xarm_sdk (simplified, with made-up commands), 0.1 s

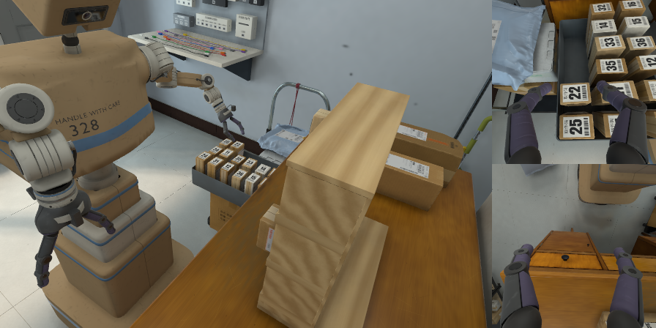R 349 -279 406, 0 0 -100, 0 100 0, 126, tips 0 -74 146, 0 74 147. L 166 663 177, 69 -1 -72, -2 -100 -1, 72, tips 0 45 146, 0 -44 146. Base. Camera 786 -456 915, -36 73 -58, 86 50 8
right.set_servo_cartesian([348.7, -278.8, 406.2, -179.9, -0.1, -180.0])
right.set_gripper_position(850)
right.move_thumb(0.0, -74.4, 146.1)
right.move_index(0.0, 73.7, 146.7)
left.set_servo_cartesian([166.1, 662.7, 177.5, -179.3, -44.0, -1.7])
left.set_gripper_position(488)
left.move_thumb(0.0, 44.9, 145.8)
left.move_index(0.0, -44.1, 146.5)
base.move(0.0, 0.0, 0.0)

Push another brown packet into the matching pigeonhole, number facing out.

right.set_servo_cartesian([348.7, -278.9, 406.3, -180.0, 0.0, -180.0])
right.move_index(0.0, 73.6, 146.7)
left.set_servo_cartesian([165.9, 662.2, 166.8, -179.4, -43.9, -1.2])
left.set_gripper_position(491)
left.move_thumb(0.0, 45.2, 145.8)
